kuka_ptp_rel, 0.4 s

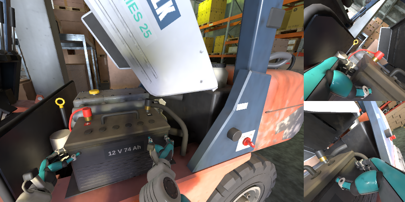R joints 37 20 -29 121 -40 -80 137, 450 -154 148, 98 17 -7, 17 -99 -1, 48, tips 25 10 81, 12 69 82, 2 68 81, -8 70 80, -19 68 68. L joints 39 24 -25 106 -7 -32 131, 490 88 147, 66 -75 9, -75 -66 1, 37, tips 12 0 82, 14 -46 82, 2 -48 82, -8 -48 80, -18 -46 72. Torso joints 156. Head -20 20. Camera 153 -31 395, 89 -32 -34, -34 -94 0

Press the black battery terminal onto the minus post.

R: PTP_REL {A1 -0.17, A2 1.36, A3 -0.86, A4 3.72, A5 0.54, A6 -3.09, A7 -0.65}
L: PTP_REL {A1 -0.33, A2 -0.11, A3 0.04, A4 0.69, A5 -0.28, A6 -0.39, A7 -0.01}
L: GRIP(23.2)
